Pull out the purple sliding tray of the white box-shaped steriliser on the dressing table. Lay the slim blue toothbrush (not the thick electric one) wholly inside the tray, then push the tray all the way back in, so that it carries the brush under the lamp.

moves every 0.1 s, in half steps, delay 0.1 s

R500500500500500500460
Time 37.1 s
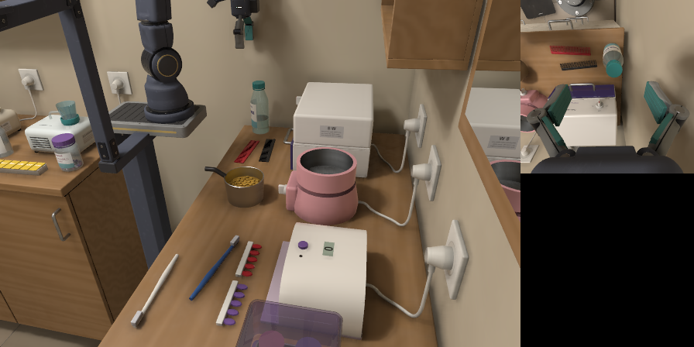C531 R485571557500600500524500597096e439486505

R503506495500494500460
R510516484499482498460
R518524476499472496500
R522528470499468496500
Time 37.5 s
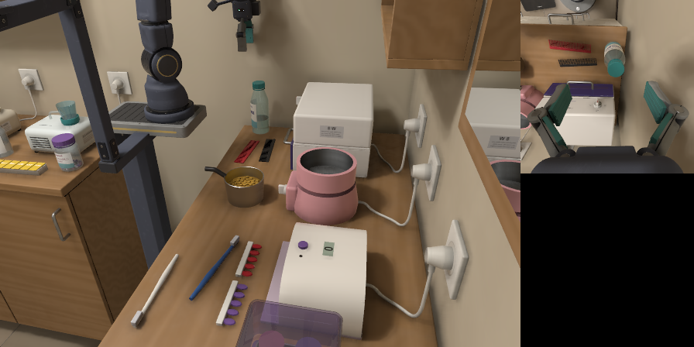C531 R486574554501600500515500599093e439487505

R522532468499466496460
R522532468497464495460
R522532468497464495460
R522530468497464497460
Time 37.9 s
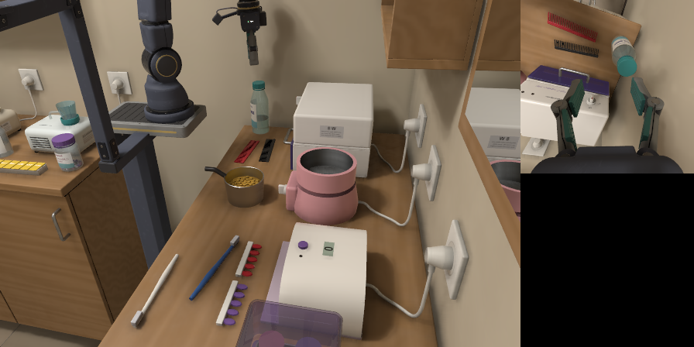C531 R491581548504600499488501599060e440487505

R522532468497464497500
R524532469497464495500
R522532468495464495500
R522530468495464495500
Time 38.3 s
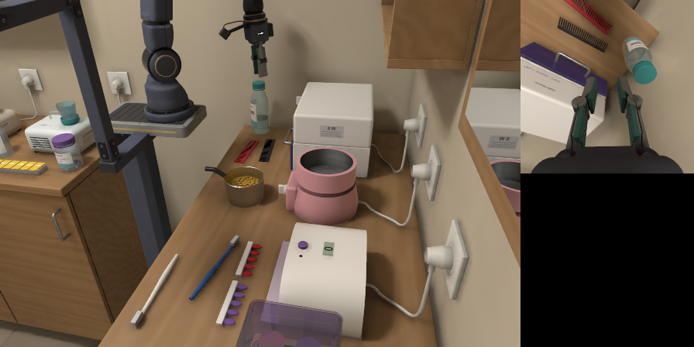C531 R496588541507600498461504592025e443487505

R522530468497464497500
R522532468495466497500
R522534470495466497500
R522534470495464497500
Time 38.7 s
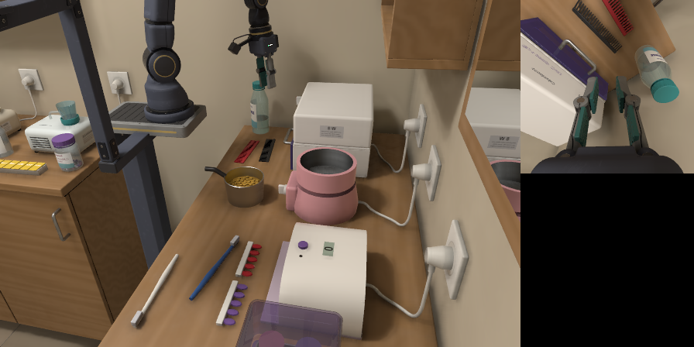C531 R502596533511599497435509576025e449488507

R522534470495464497500
R521534472495464495500
R520536476495464497500
R518540478493466496500
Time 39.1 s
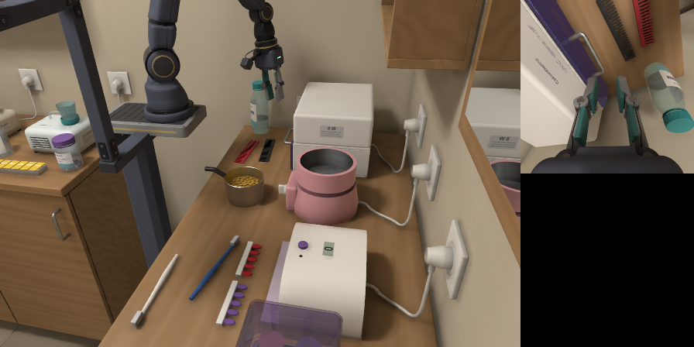C531 R506603528514599497419513557025e454489507

R518542478493466496500
R517544481493464496500
R515544487493468496500
R510538492495474497500
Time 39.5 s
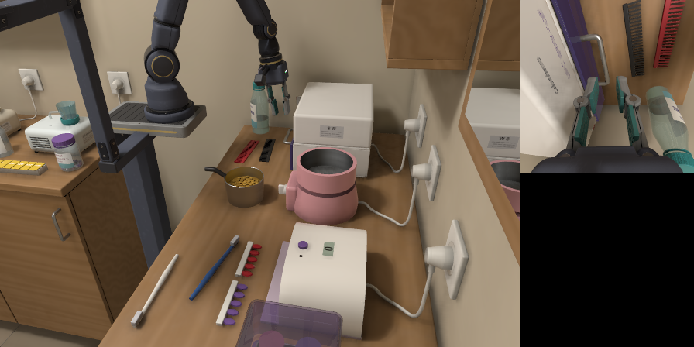C531 R510613523517598496407517533025e464492509

R505526497496484499500
R502510499498494500500
hold
hold
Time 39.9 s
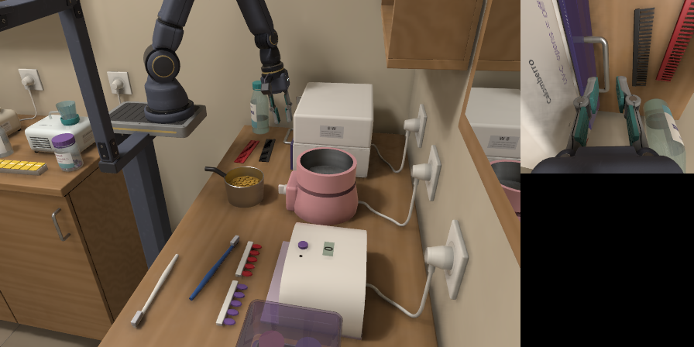C531 R511617523518598495405519523025e469495511

R500504500
R504524499
R509542498
R509548498
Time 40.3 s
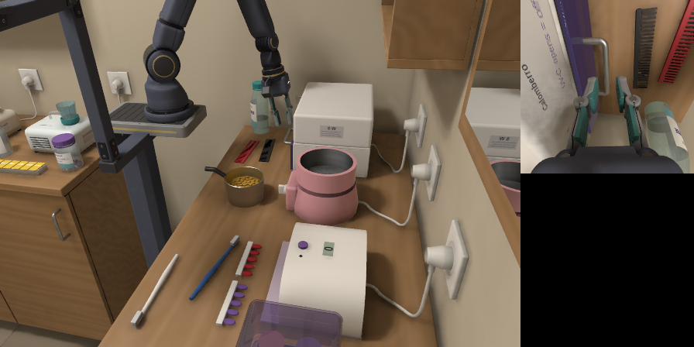C531 R512622522518598495405519523025e474498514

R509544498
R509538498
R507532498
R502518499
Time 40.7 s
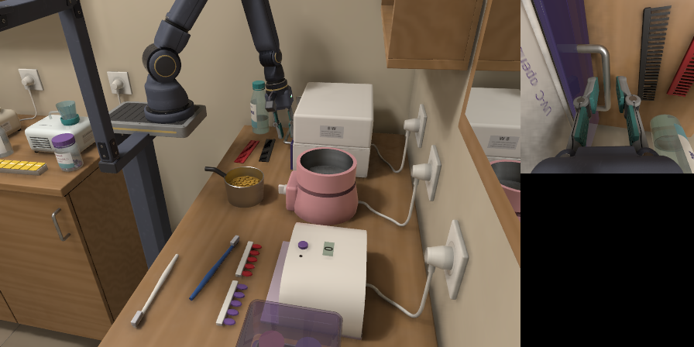C531 R514631522518598495405519523025e481504521

hold
hold
R500500500500500500481
hold
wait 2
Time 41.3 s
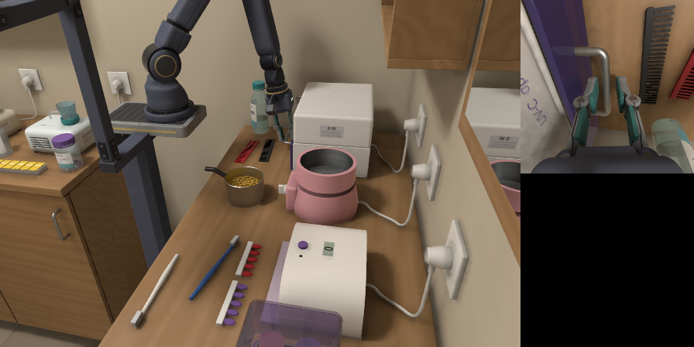C531 R514632522518598495405519523024e481505521

hold
hold
hold
hold
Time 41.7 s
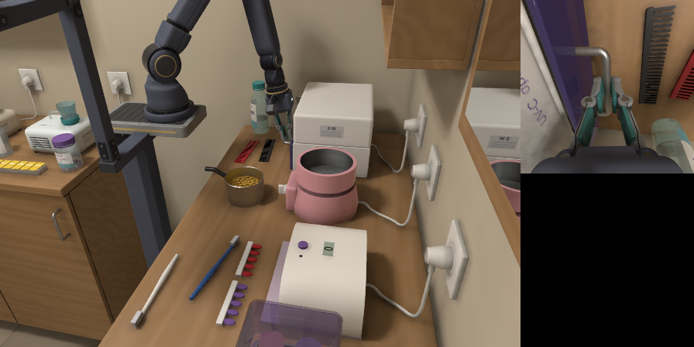C531 R514632522518598495405519523009e481505521

hold
hold
R485500505501502504500
R465500510502502509500
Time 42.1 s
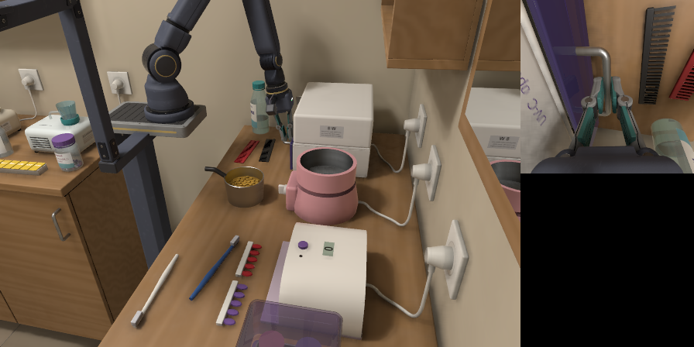C531 R513632522517598495404518523009e481504521

R449500515504500511500
R443500515505500514500
R440500517505502515500
R439500516505502515500
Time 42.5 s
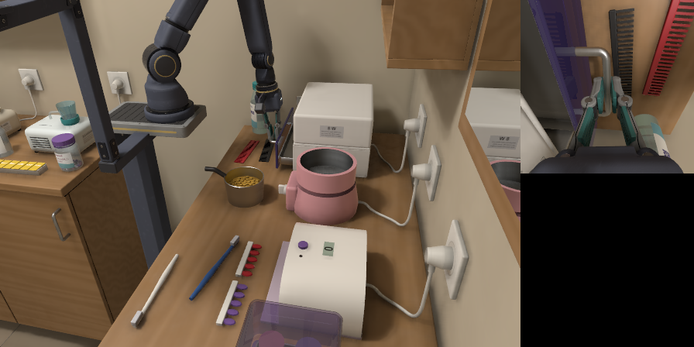C531 R501632525508600497403509523009e479503519

R439500516506502516500
R442500517506502516500
R454500514505502514500
R467500511504500509510
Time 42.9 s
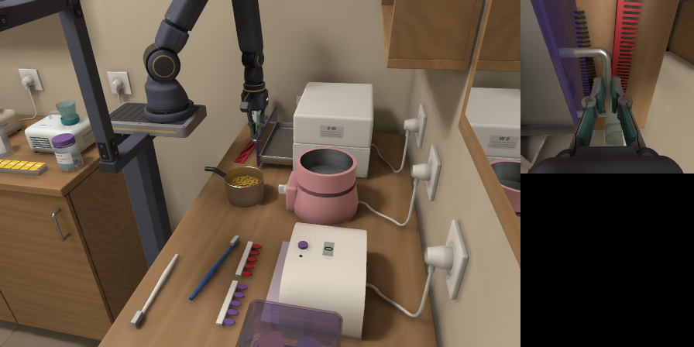C531 R490631528499600500403499523009e479502517

R482500506
hold
R500500502
hold
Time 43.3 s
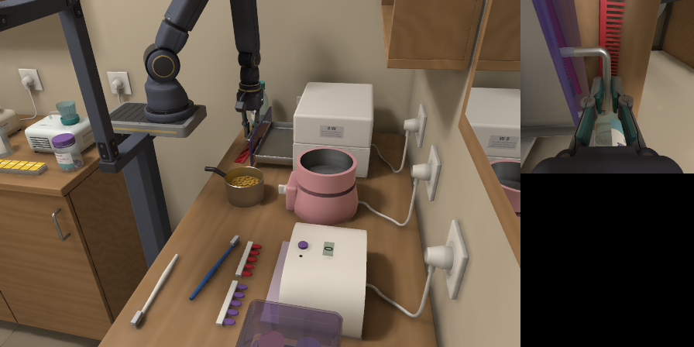C531 R486631529496600501403496523014e479502516

hold
hold
hold
R498472500
R496444501
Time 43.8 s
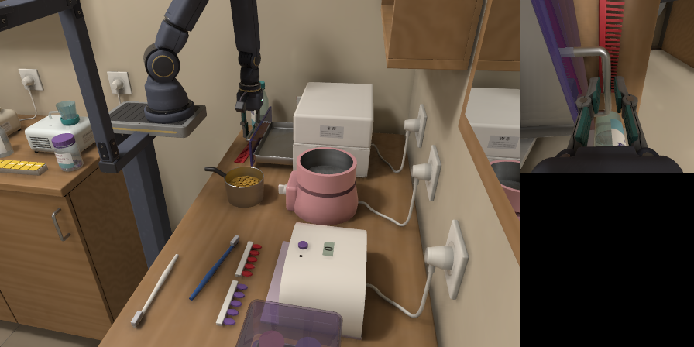C531 R486631529496600501403496523019e479502515

R498422500
R500412490500502502505
R508426459
R515450428500502500500
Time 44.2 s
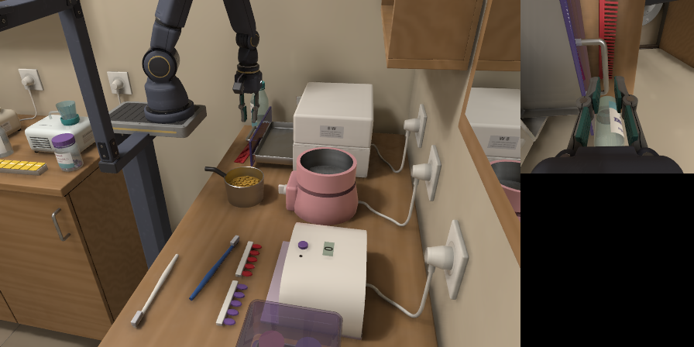C531 R486615528496600501403496524019e464492503

R518476406500504500500
R519494394500504500500
R513500388498504500500
R504502388498506500500
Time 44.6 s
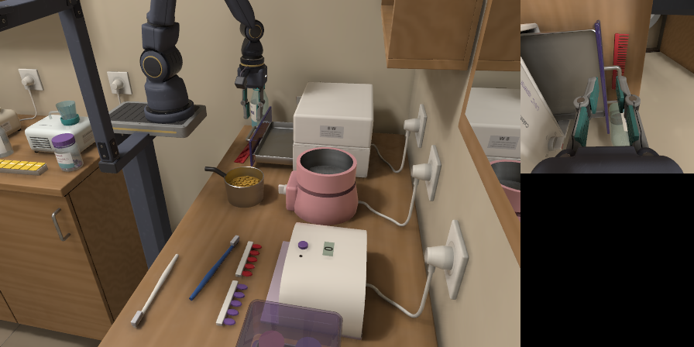C531 R491609506496600502404496527024e454489494

R496502388498506500500
R490502387496504499500
R484502387496504499500
R481502389498504500500
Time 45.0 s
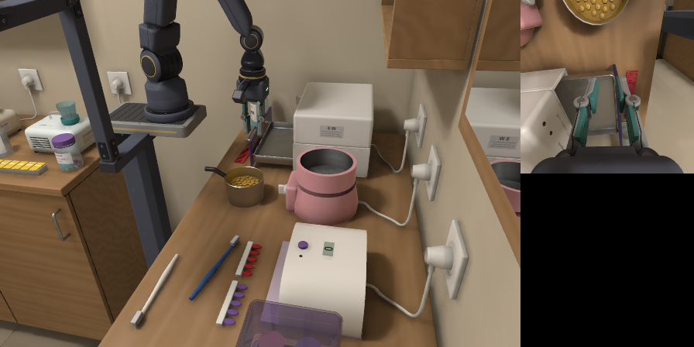C531 R490609485497600501405496530024e453489489

R478502388498506500500
R475502389496506499500
R473502391496504499500
R471502390498504500500
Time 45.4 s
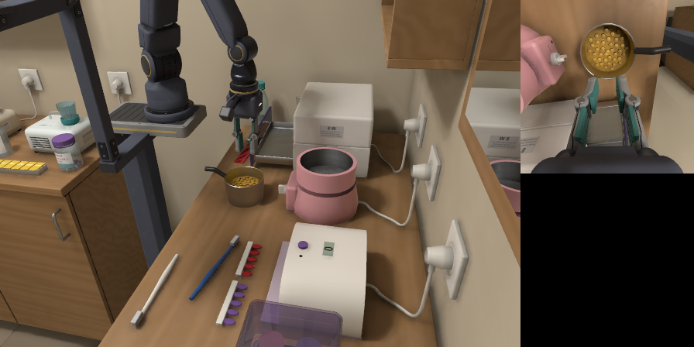C531 R486610460498600501406497534024e452490480

R469502388498504500500
R471502390498504500500
R471502390498506500500e499520452
R471502390498506500500e507522454
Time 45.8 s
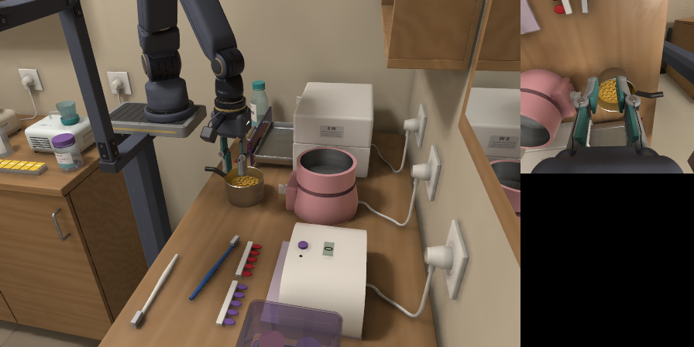C531 R479610434499600501407498537024e450495467

R471502390498504500500e511526455
R471504390496504499500e512530451
R471508390496506499500e512536449
R472516395498506500500e517542446
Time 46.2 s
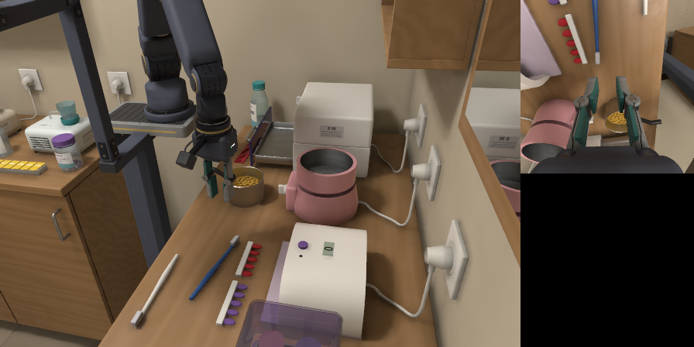C531 R473611410500600501409499541024e452502456

R476538412498504500500e520550443
R483560434
R491564461
R498556483
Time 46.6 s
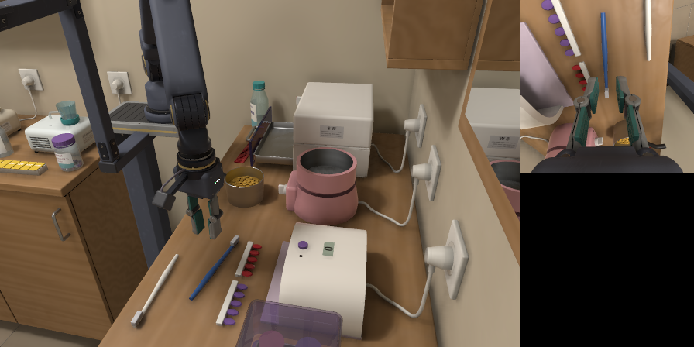C531 R469620393500600501410499543024e455513444

R499532496
hold
hold
R500500500
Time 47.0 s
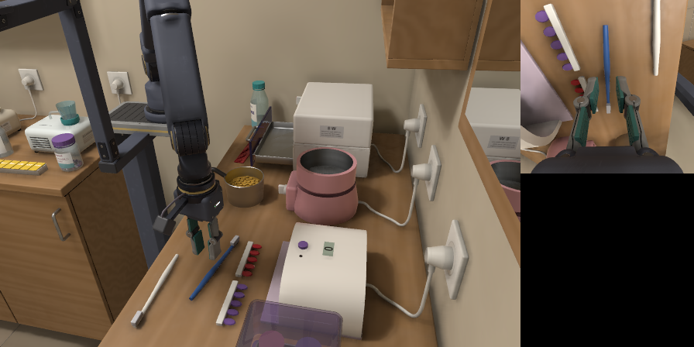C531 R469626392500600500410500543024e456515442

R500504500
R500524500
R500546500
R500552502
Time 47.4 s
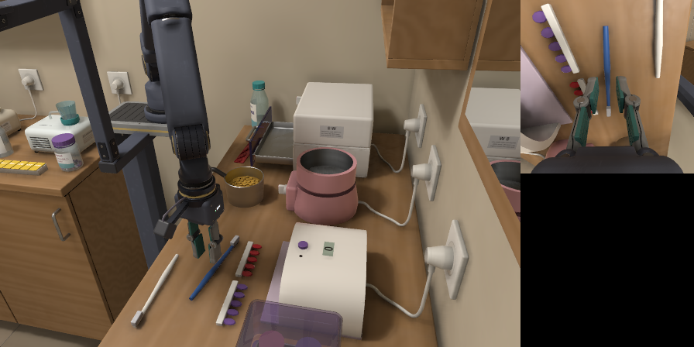C531 R469631392500600500410500543024e456518439

R500546500
R500538500
R500530500
R500516500
